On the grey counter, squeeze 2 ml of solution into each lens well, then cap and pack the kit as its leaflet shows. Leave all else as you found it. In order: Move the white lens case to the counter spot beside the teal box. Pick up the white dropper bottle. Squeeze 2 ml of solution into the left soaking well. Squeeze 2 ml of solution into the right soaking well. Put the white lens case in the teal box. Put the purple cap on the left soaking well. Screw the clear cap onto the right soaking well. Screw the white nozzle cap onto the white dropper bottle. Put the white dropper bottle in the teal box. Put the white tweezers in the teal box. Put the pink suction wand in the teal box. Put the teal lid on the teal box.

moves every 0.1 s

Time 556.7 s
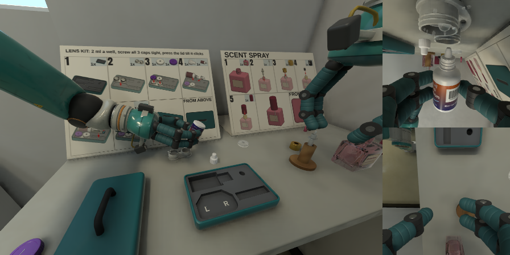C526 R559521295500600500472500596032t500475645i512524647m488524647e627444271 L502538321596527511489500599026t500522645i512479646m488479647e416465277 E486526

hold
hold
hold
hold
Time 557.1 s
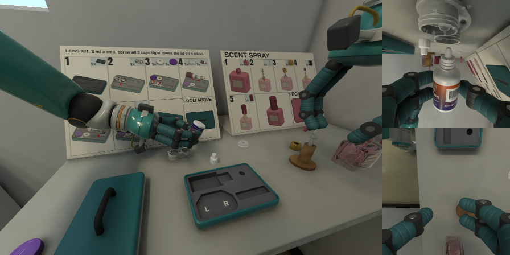C526 R559521295500600500472500596032t500475645i512524647m488524647e627444271 L502538321596527511489500599026t500522645i512479646m488479647e416465277 E486526

hold
hold
hold
hold
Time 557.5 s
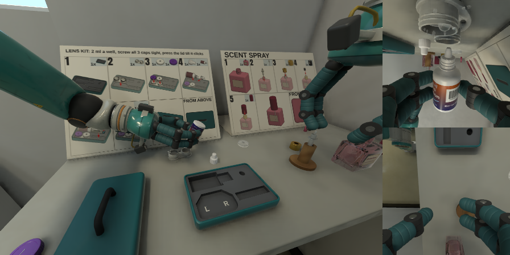C526 R559521295500600500472500596032t500475645i512524647m488524647e627444271 L502538321596527511489500599026t500522645i512479646m488479647e416465277 E486526

hold
hold
hold
hold
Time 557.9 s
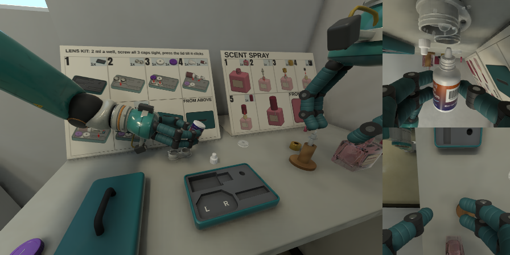C526 R559521295500600500472500596032t500475645i512524647m488524647e627444271 L502538321596527511489500599026t500522645i512479646m488479647e416465277 E486526

hold
hold
hold
hold
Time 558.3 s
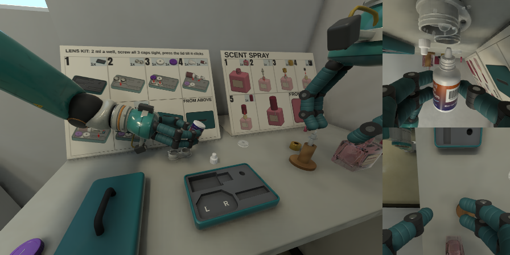C526 R559521295500600500472500596032t500475645i512524647m488524647e627444271 L502538321596527511489500599026t500522645i512479646m488479647e416465277 E486526

hold
hold
hold
hold
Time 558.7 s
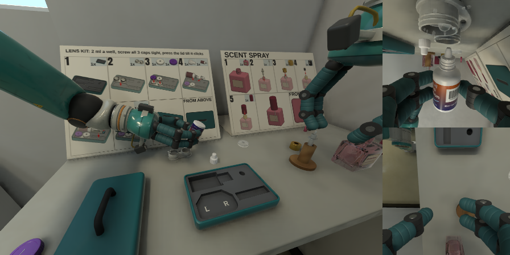C526 R559521295500600500472500596032t500475645i512524647m488524647e627444271 L502538321596527511489500599026t500522645i512479646m488479647e416465277 E486526

hold
hold
hold
hold
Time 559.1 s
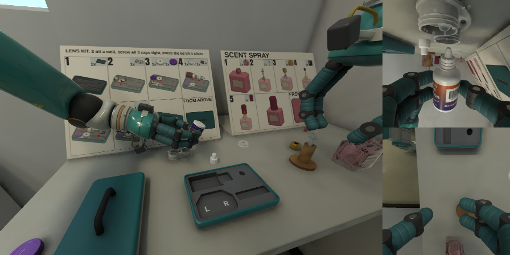C526 R559521295500600500472500596032t500475645i512524647m488524647e627444271 L502538321596527511489500599026t500522645i512479646m488479647e416465277 E486526

hold
hold
hold
hold
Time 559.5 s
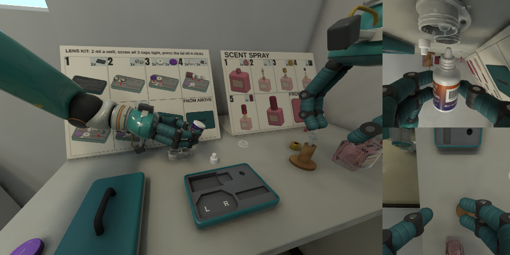C526 R559521295500600500472500596032t500475645i512524647m488524647e627444271 L502538321596527511489500599026t500522645i512479646m488479647e416465277 E486526

hold
hold
hold
hold
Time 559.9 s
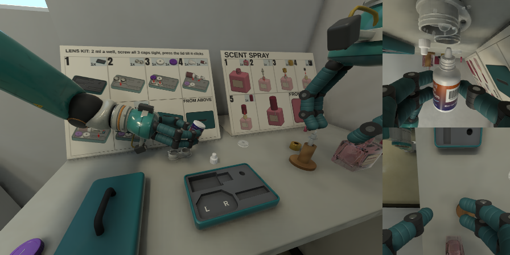C526 R559521295500600500472500596032t500475645i512524647m488524647e627444271 L502538321596527511489500599026t500522645i512479646m488479647e416465277 E486526

hold
hold
hold
hold
